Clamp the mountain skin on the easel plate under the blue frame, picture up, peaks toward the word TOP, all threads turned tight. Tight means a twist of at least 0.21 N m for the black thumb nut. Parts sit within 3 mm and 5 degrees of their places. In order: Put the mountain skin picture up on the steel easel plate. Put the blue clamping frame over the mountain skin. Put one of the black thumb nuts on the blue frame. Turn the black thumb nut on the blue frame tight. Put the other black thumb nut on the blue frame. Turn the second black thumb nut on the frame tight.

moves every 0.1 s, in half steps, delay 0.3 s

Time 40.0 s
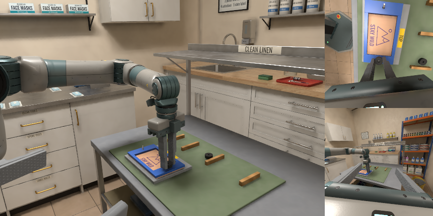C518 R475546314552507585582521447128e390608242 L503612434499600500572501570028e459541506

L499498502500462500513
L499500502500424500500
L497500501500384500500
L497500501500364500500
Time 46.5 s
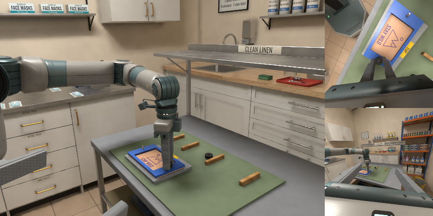C518 R475546314552507585582521447128e390608242 L503612434500600500555500584029e458542506

hold
hold
hold
L497496501500462500512
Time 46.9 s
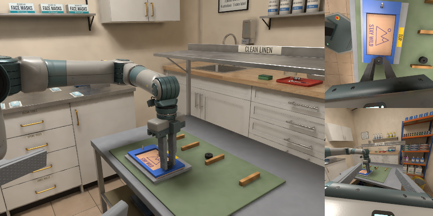C518 R475546314552507585582521447128e390608242 L503612434500600500572500569029e459542506

L497498501500422500500
L497498501500384500500
L499500502500364500500
L499500502500354500500e502504497
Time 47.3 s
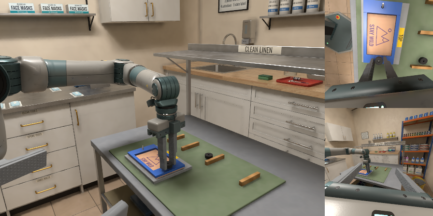C518 R475546314552507585582521447128e390608242 L503612434500600500555500584041e458542506

L499500502500348500500
L497500501500346500500
L497498501500346500500
L497498501500346500500
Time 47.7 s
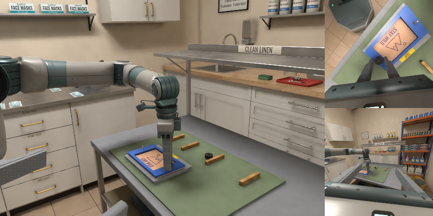C518 R475546314552507585582521447128e390608242 L503612434500600500480500598041e458543506

L497498501500346500500
L499498502500346500500
L497498501500346500500
L499498502500348500500
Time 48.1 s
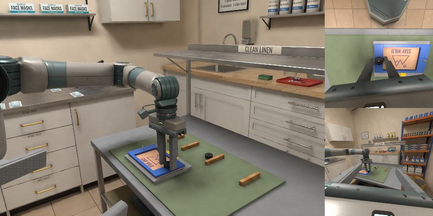C518 R475546314552507585582521447128e390608242 L503612434500600500419500559041e458545506

L497498501500348500500e498512499
L499498502500348500500
L497498501500346500500
L497500501500346500500
